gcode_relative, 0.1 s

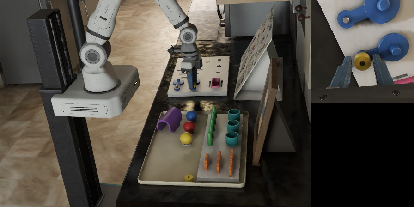R 449 58 48, 0 0 -100, 16 99 0, 34. Base. Camera 871 -1664 939, -29 83 -48, 96 27 -11

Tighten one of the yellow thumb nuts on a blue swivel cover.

G91 G1 X0.0 Y0.0 Z0.0 A0.0 B0.0 C-10.6 S1.9
